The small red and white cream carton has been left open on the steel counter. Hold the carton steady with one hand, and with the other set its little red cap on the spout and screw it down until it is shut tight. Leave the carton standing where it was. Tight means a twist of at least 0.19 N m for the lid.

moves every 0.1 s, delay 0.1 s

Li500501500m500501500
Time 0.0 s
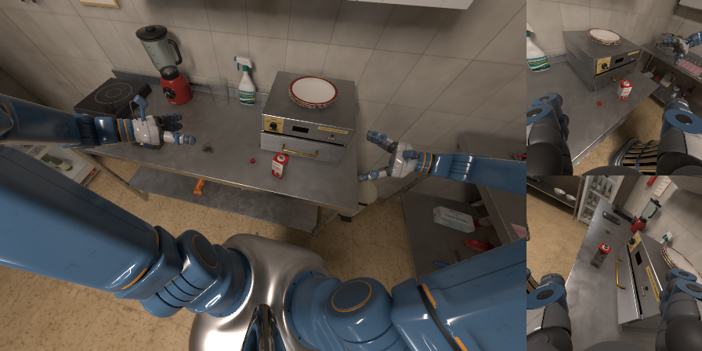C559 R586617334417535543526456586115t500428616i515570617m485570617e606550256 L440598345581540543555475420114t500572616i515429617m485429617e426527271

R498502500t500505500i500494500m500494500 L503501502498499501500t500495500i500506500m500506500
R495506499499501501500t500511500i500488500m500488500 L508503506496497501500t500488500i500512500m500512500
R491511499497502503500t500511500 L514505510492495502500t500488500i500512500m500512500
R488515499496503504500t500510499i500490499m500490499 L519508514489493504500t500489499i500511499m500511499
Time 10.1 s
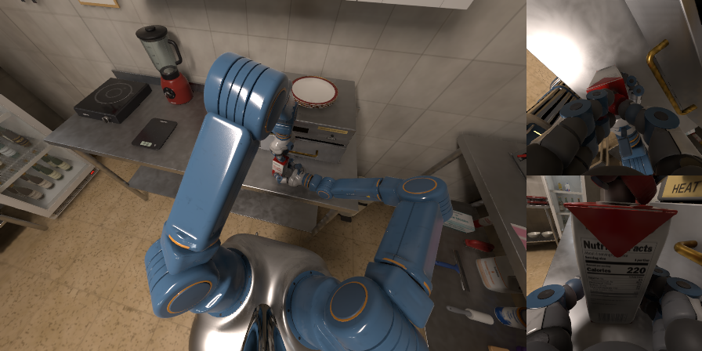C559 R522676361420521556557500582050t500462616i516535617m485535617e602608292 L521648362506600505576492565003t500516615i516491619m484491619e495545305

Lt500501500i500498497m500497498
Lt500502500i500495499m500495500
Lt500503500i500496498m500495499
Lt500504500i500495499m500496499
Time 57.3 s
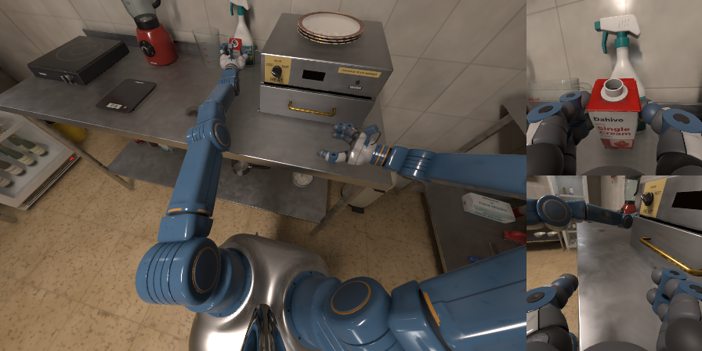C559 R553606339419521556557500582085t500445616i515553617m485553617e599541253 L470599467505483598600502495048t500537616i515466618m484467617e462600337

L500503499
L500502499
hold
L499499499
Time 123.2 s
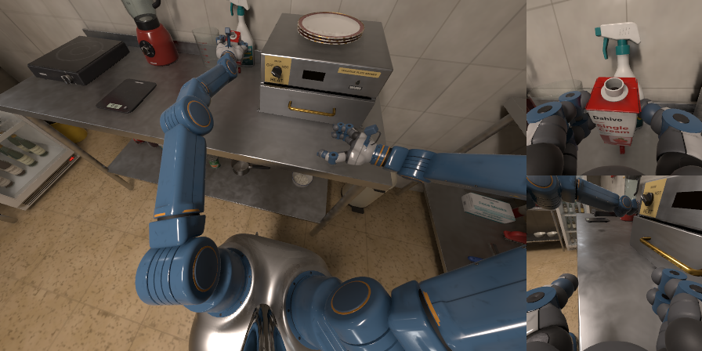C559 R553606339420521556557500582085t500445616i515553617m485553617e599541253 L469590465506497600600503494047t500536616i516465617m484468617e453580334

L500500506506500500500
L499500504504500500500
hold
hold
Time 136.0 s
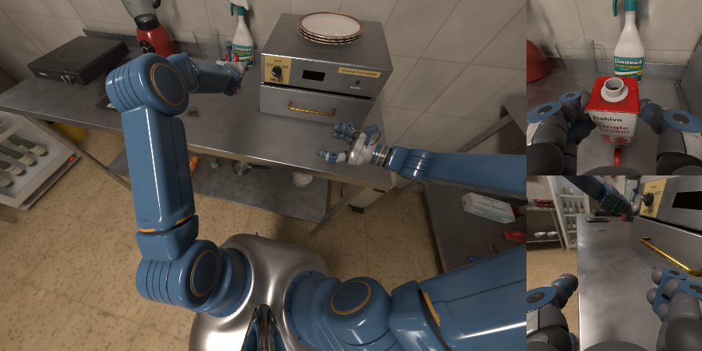C559 R553606339419521556557500582085t500445616i515553617m485553617e599541253 L469599438492527596600502507047t500536616i515465617m485468617e451551320

L500498488
L499499488
L499499488499500500500
L500499487
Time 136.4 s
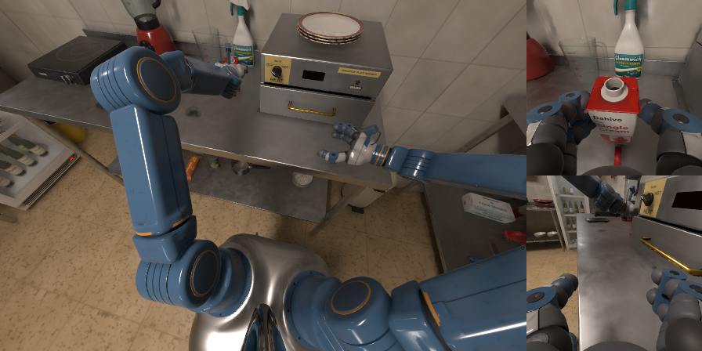C559 R553606339419521556557500582085t500445616i515553617m485553617e599541253 L469599433492528596600502507047t500536616i516465617m485468617e449548317

L500498487
L500499488
L499499488499500500500
L499499488
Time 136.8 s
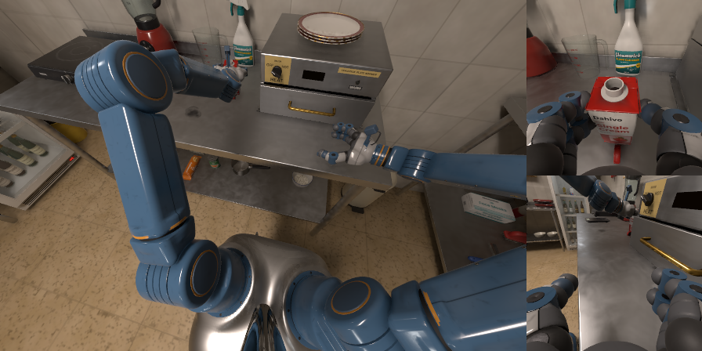C559 R553606339419521556557500582085t500445616i515553617m485553617e599541253 L469599427493529595600502507047t500536616i516465617m485468617e447545314

L499499487
L499499488499500500500
L500499488
L500498488
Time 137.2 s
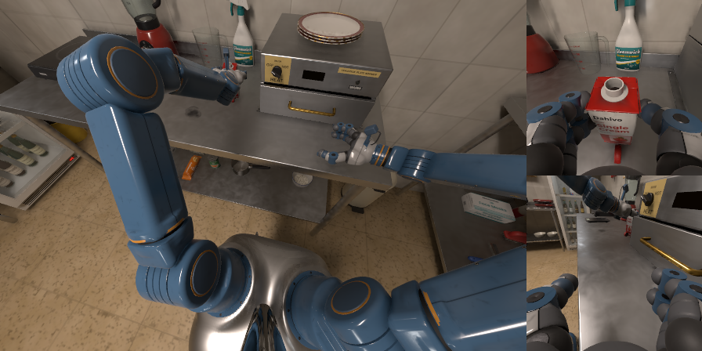C559 R553606339419521556557500582085t500445616i515553617m485553617e599541253 L468599422493531595600502507047t500536616i516465617m485468617e446542311

L500499487
L499499488499499500500
L499499490
L500499491
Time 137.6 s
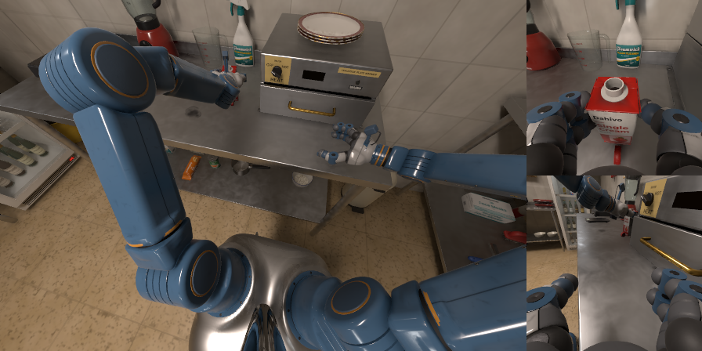C559 R553606339419521556557500582085t500445616i515553617m485553617e599541253 L468599417492532594600503508047t500536616i516465617m485468617e445539308

L499499493499500500500
L499499495
hold
hold
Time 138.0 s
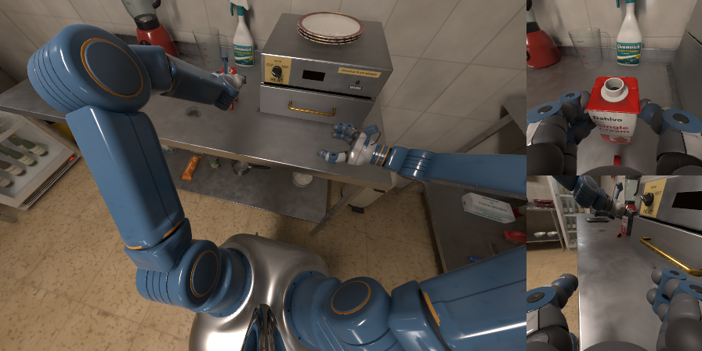C559 R553606339419521556557500582085t500445616i515553617m485553617e599541253 L468599415492533594600503508047t500536616i516465617m485468617e444538306

hold
L503497500498500500500
L506495501497500499500
L511492499
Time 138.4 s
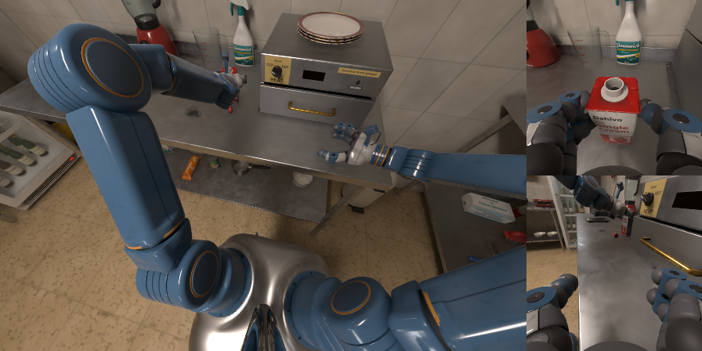C559 R553606339419521556557500582085t500445616i515553617m485553617e599541253 L469599415492535593600503508047t500536616i516465617m485468617e445537306

L515492496
L515493493500500500500
L514494492
L510496492
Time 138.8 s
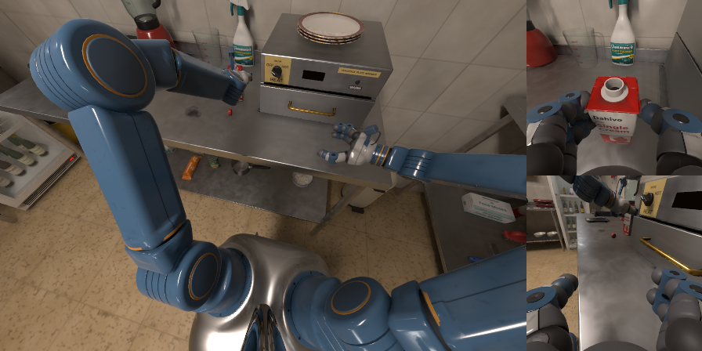C559 R553606339419521556557500582085t500445616i515553617m485553617e599541253 L475596413492536593600502508047t500536616i516465617m485468617e447536305

L506498493
L502499496
hold
hold
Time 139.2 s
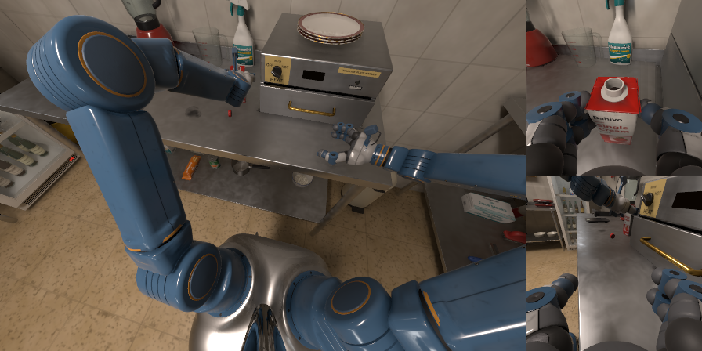C559 R553606339419521556557500582085t500445616i515553617m485553617e599541253 L477595411492536593600502508047t500536616i516465617m485468617e448535304

L500500491499501500500
L499500482498501500500
L499499471499501500500
L499499464
